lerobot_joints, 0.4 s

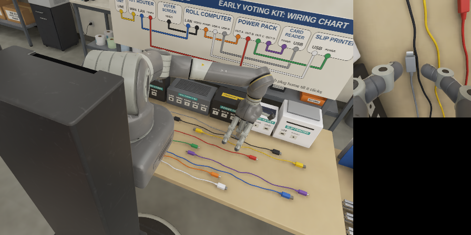R joints -20 112 -85 92 -36 -103 -26, 558 -286 56, 1 -2 -100, -96 27 -1, 25, tips 0 -25 176, 30 122 159, 0 23 178, -30 122 159. Torso joints 932. Base. Camera -259 -246 775, 71 25 -66, 38 -92 6
{"j1.pos": -19.8, "j2.pos": 111.6, "j3.pos": -85.4, "j4.pos": 91.9, "j5.pos": -36.1, "j6.pos": -102.9, "j7.pos": -25.7, "grip.pos": 16, "thumb_x.pos": 0.0, "thumb_y.pos": -25.1, "thumb_z.pos": 176.1, "index_x.pos": 30.3, "index_y.pos": 122.1, "index_z.pos": 159.3, "middle_x.pos": 0.0, "middle_y.pos": 22.8, "middle_z.pos": 178.0, "ring_x.pos": -30.3, "ring_y.pos": 122.1, "ring_z.pos": 159.3, "t1.pos": 931.6, "forward.pos": 0.0, "left.pos": 0.0, "turn_left.pos": 0.0}

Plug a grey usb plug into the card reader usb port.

{"j1.pos": -16.6, "j2.pos": 111.9, "j3.pos": -83.0, "j4.pos": 88.3, "j5.pos": -37.9, "j6.pos": -97.7, "j7.pos": -25.6, "grip.pos": 16, "thumb_x.pos": 0.0, "thumb_y.pos": -25.2, "thumb_z.pos": 176.1, "index_x.pos": 30.3, "index_y.pos": 125.6, "index_z.pos": 155.8, "middle_x.pos": 0.0, "middle_y.pos": 22.9, "middle_z.pos": 178.0, "ring_x.pos": -30.3, "ring_y.pos": 125.6, "ring_z.pos": 155.8, "t1.pos": 931.3, "forward.pos": 0.0, "left.pos": 0.0, "turn_left.pos": 0.0}
